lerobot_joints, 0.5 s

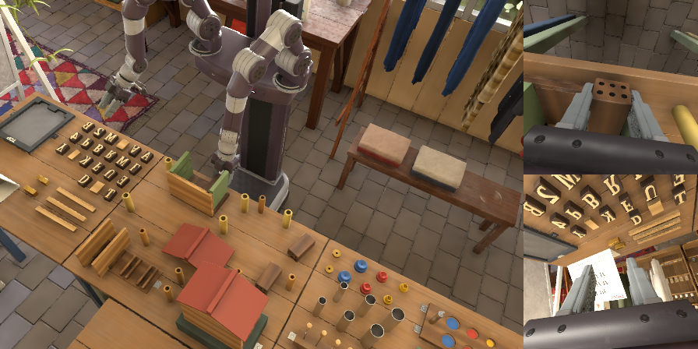R joints 26 22 39 111 0 -37 0, 462 -380 231, 64 -30 -71, 43 90 0, 44. L joints -16 26 78 65 36 -1 -23, 396 95 53, 20 -4 -98, 6 100 -3, 48. Torso joints 836. Base. Camera 1193 628 1352, -55 -25 -80, -49 87 6
{"right_j1.pos": 25.6, "right_j2.pos": 22.0, "right_j3.pos": 38.9, "right_j4.pos": 111.3, "right_j5.pos": -0.4, "right_j6.pos": -37.1, "right_j7.pos": 0.3, "right_grip.pos": 47, "left_j1.pos": -16.2, "left_j2.pos": 25.9, "left_j3.pos": 77.9, "left_j4.pos": 65.3, "left_j5.pos": 36.5, "left_j6.pos": -1.4, "left_j7.pos": -23.5, "left_grip.pos": 51, "t1.pos": 836.1, "forward.pos": 0.0, "left.pos": 0.0, "turn_left.pos": 0.0}

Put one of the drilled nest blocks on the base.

{"right_j1.pos": 25.6, "right_j2.pos": 22.0, "right_j3.pos": 38.9, "right_j4.pos": 111.3, "right_j5.pos": -0.4, "right_j6.pos": -37.1, "right_j7.pos": 0.3, "right_grip.pos": 47, "left_j1.pos": -15.9, "left_j2.pos": 26.4, "left_j3.pos": 77.7, "left_j4.pos": 65.0, "left_j5.pos": 36.3, "left_j6.pos": -1.3, "left_j7.pos": -23.6, "left_grip.pos": 67, "t1.pos": 836.0, "forward.pos": 0.0, "left.pos": 0.0, "turn_left.pos": 0.0}
